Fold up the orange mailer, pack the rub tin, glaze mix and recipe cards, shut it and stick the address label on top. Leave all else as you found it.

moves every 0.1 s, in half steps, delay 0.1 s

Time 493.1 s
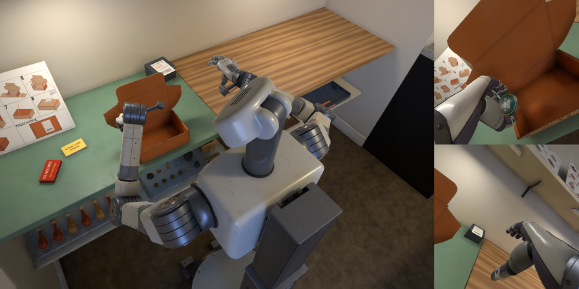C550 R504701508464577553457436563092t515493624i521600625m504601625r487601622l473597606e607717464 L428731454500600500556500417048t515485624i521422626m504422625r488429621l473427609e432737371

L516594528
L505584511
L501564502
L499548498
L499538498
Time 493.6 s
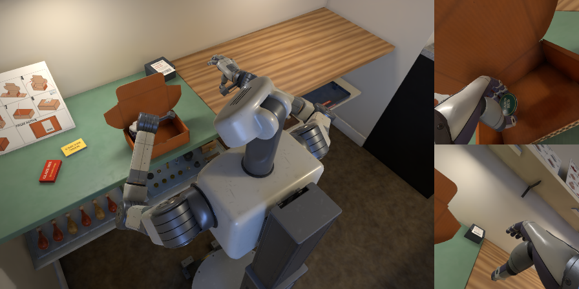C550 R504701508464577553457436563092t515493624i521600625m504601625r487601622l473597606e607717464 L433752461500600500555500417048t515485624i521422626m504422625r488429621l473427609e436741368

L500520500
L500506500
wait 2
Lt501488499i500509499m501503500
Lt500499500i500500501m500500501
Lt500502500i500498500m500498500r500498500l500498500
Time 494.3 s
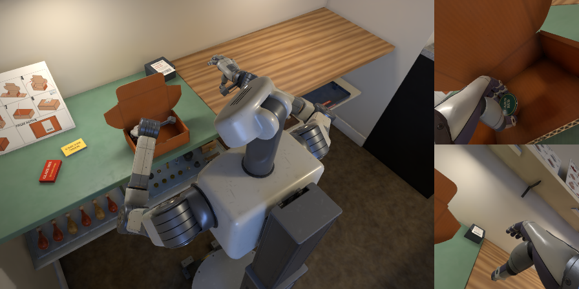C550 R504701508463577553457436563092t515493624i521600625m504601625r487601622l473597606e607717464 L433756461500600500556500417048t515486625i521422626m504422625r488429621l473427609e437743365

Lt500504500i500496500m500495500r500495500l500495500
L498504501t500509499i500489499m500489499r500485500l500486500
Lt500521499i500479499m500476499r500478501l500479497
Lt501520499i500478499m500475499r500482500l500483496
Lt500510499i500484498m500479498r500487500
